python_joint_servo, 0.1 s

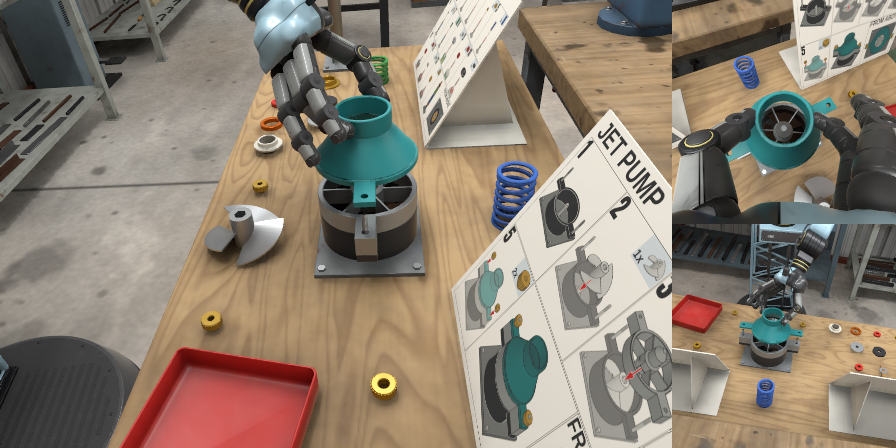R joints -45 44 -54 109 17 7 122, 841 -63 215, 57 -43 -70, -61 -80 0, 70, tips 0 -47 176, 30 95 176, 0 46 178, -30 95 176. Torso joints 472. Base. Camera 775 -712 536, 2 78 -62, 99 -10 -9
arm.servo_j([-0.784, 0.775, -0.945, 1.899, 0.296, 0.123, 2.136])
arm.gripper.move(0.070)
arm.move_thumb(0.000, -0.047, 0.176)
arm.move_index(0.030, 0.095, 0.176)
arm.move_middle(0.000, 0.046, 0.178)
arm.move_ring(-0.030, 0.095, 0.176)
torso.move(0.472)
base.move(0.000, 0.000, 0.000)

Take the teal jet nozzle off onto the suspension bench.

arm.servo_j([-0.787, 0.718, -0.927, 1.954, 0.272, 0.076, 2.098])
arm.gripper.move(0.055)
arm.move_thumb(0.000, -0.018, 0.169)
arm.move_middle(0.000, 0.001, 0.164)
